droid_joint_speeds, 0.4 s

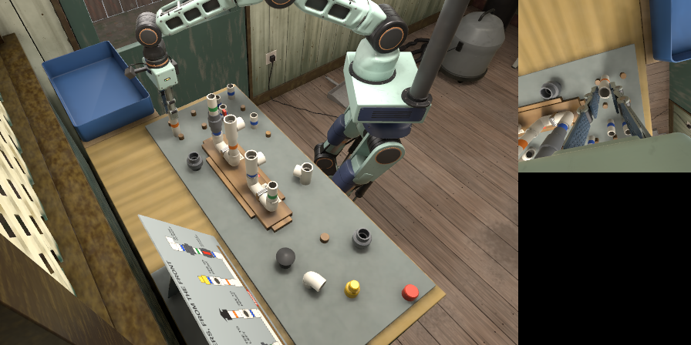R joints -13 57 -4 53 3 70 -26, 679 133 126, 0 0 -100, 59 -81 0, 25. Torso joints 415. Base. Camera 362 1001 926, 3 -61 -79, -100 -3 -1

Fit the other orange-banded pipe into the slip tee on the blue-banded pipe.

[-0.05, -0.11, 0.00, -0.07, -0.01, 0.18, 0.06, 1.00, 0.000, 0.000, 0.000, 0.000]
